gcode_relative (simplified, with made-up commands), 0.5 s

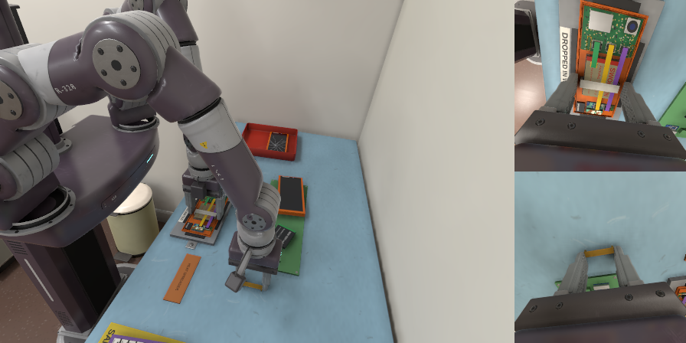R 475 -161 16, 1 7 -100, -100 7 -1, 43. L 320 11 29, 0 0 -100, 100 -8 0, 69. Base. Camera 494 -506 540, -7 82 -57, 99 13 7

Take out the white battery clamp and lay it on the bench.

T1 G91 G1 X0.6 Y0.3 Z7.6 A0.0 B0.0 C0.0 S53.1
T2 G91 G1 X0.3 Y-0.5 Z3.4 A0.2 B0.2 C0.1 S49.2
